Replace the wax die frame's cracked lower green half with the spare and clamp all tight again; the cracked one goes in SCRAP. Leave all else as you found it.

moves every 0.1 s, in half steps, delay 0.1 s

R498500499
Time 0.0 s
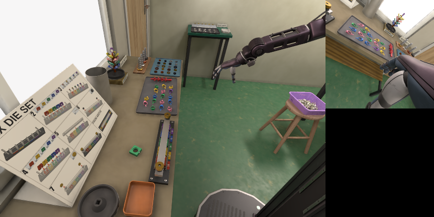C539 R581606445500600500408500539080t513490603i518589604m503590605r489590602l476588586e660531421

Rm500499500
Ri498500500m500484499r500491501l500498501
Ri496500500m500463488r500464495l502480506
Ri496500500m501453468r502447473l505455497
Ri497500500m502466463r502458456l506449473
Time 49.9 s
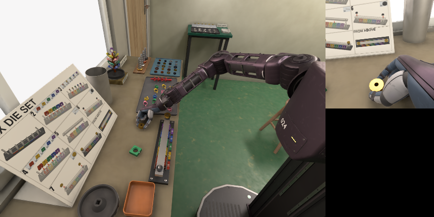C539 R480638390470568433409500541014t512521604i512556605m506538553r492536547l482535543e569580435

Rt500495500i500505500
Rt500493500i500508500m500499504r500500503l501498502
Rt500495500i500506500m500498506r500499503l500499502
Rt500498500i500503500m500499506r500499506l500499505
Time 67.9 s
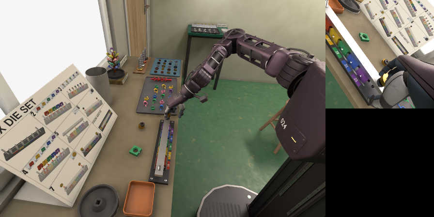C539 R517624391500600500402500481026t512514604i514570605m506536562r492534555l482533550e582558445

R511500531i500489500
R501500537i498491499
R489502537
R480504530500504500500i498502500
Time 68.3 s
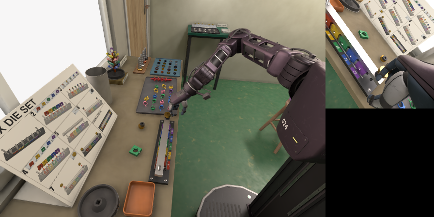C539 R519623395499600500402499481019t512514604i515556605m506536562r492534555l482533550e586558446

R471504516i497506501
R470504502i497508501
R473504488i498510501
R476502476501500498500i499510501
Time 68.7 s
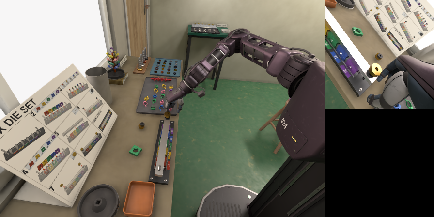C539 R514623399499600500402499483020t513514604i512558605m506536562r492534555l482533550e586558446

R474498468i499509501
R473494465i500505500e457486482
R481494476e469488486
Ri501498500e488492493
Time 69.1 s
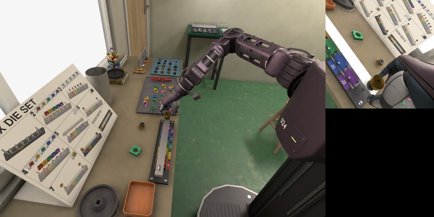C539 R509623393500600500402500482025t513514604i511568606m506536562r492534555l482533550e578557443

Ri501497500
Ri501497500
hold
R506500497
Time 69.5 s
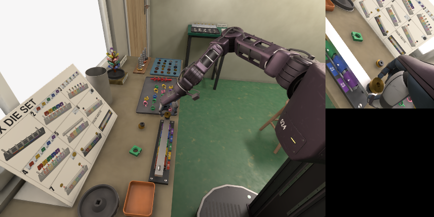C539 R509623393500600500402500482024t513514604i512565605m506536562r492534555l482533550e577556443

R516502495
R526502489
R531500485500502500500
R532500483i500497500
